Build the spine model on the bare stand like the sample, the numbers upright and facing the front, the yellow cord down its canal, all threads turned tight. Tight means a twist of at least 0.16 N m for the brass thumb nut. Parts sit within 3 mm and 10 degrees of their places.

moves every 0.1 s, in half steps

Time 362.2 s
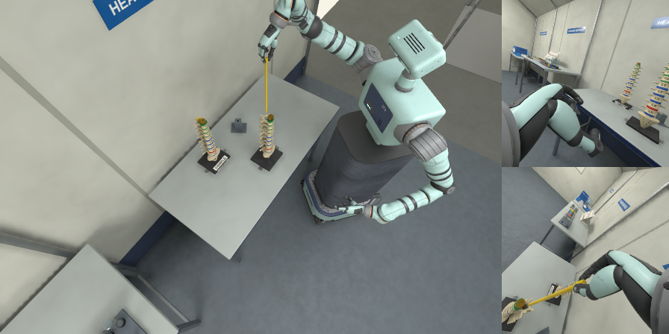C563 R507664441498600497421496439001t513530604i513550605m506537553e555674499 L594797353444539573582520553035t513493593i513428593m505463562e703772361

R508492494494494499500t501511496i502490496
R503496501t501507498i501493498
hold
hold
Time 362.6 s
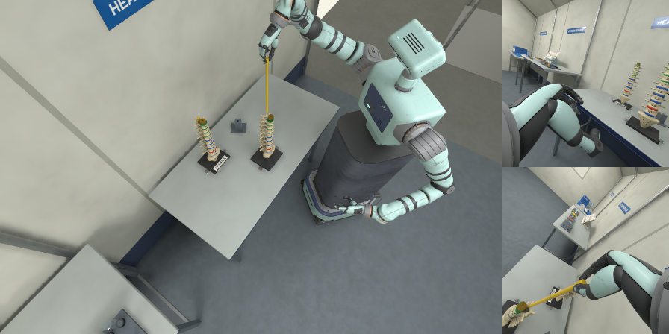C563 R507664440498600495422496437001t513530604i513551605m506537553e555674499 L594797353444539573582520553035t513493593i513428593m505463562e703772361

hold
hold
R502498503
hold
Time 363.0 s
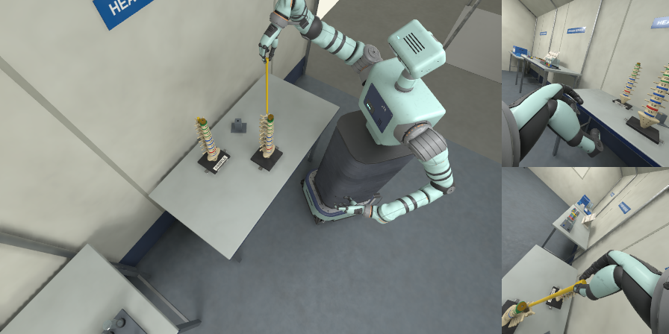C563 R507664440498600496422496437002t513530605i513551605m506537553e555674499 L594797353444539573582520553035t513493593i513428593m505463562e703772361

R502498503
hold
hold
R504506502
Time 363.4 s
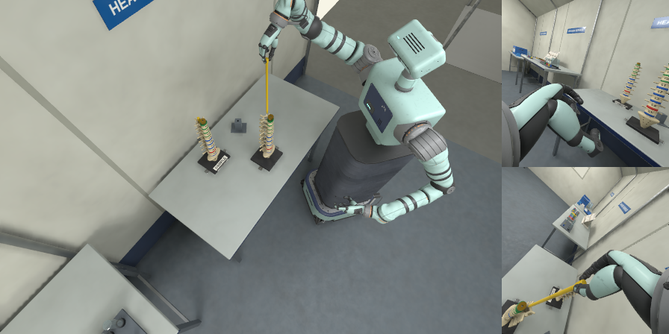C563 R507664440498600495422496438002t513530605i513551605m506537553e555674499 L594797353444539573582520553035t513493593i513428593m505463562e703772361

R506514501503500501500
R503520501
R503524501
R503522501
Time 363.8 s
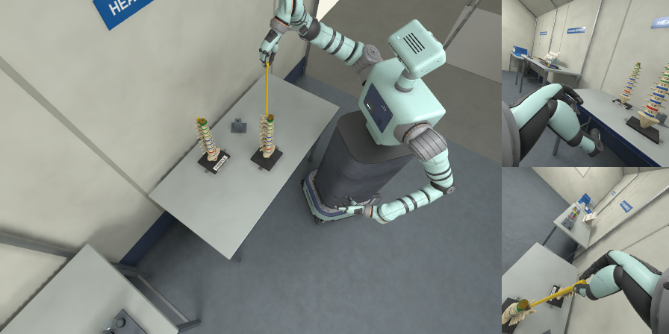C563 R508669440498600497422496438002t513530605i513551605m506537553e553677501 L594797353444539573582520553035t513493593i513428593m505463562e703772361

R502516503
R502508503
hold
hold
